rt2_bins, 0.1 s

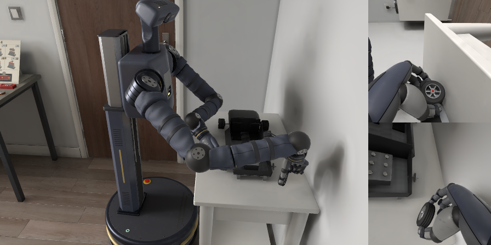R 611 -288 67, -16 -8 -98, 47 87 -15, 32, tips 15 14 124, 16 78 125, 6 43 65, -10 41 57, -21 40 52. L 384 -191 33, 76 3 -65, -4 100 0, 33, tips 15 -13 124, 15 -78 125, 6 -45 62, -10 -42 56, -22 -42 51. Base. Camera 365 -1153 758, -13 86 -49, 99 15 0

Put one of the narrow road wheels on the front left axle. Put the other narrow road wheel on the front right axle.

0 131 145 130 119 132 147 208 128 128 128 128 128 128 128 128 128 128 128 128 128 128 128 128 128 128 128 128 128 207 128 128 128 128 128 128 128 128 128 128 128 128 128 128 128 128 128 128
